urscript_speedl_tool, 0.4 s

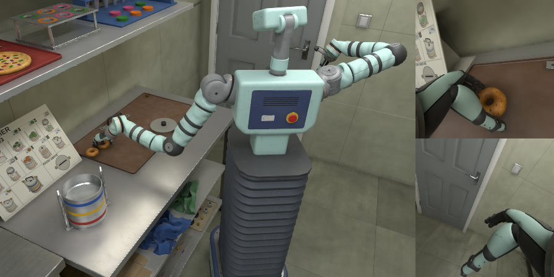R 629 716 1701, -28 94 19, 56 0 83, 81, tips 13 -10 103, 18 89 104, 3 90 105. L -480 1003 1353, -11 91 40, 97 0 26, 51, tips 13 4 104, 13 -83 105, 5 -36 62. Base. Camera 1884, 2 57 82, 100 -4 0

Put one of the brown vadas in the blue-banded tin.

speedl(in_tool([0.000, 0.000, 0.000, 0.00, 0.00, 0.00]), a=5) # right
rq_move(0) # right
set_thumb([0.000, 0.000, 0.000]) # right
set_index([0.000, 0.000, 0.000]) # right
set_middle([0.000, 0.000, 0.000]) # right
speedl(in_tool([0.000, 0.000, 0.000, 0.00, 0.00, 0.00]), a=5) # left
rq_move(136) # left
set_thumb([0.000, -0.024, 0.000]) # left
set_index([0.000, 0.020, 0.000]) # left
set_middle([0.000, 0.000, 0.000]) # left
set_base([0.000, 0.000, 0.000])
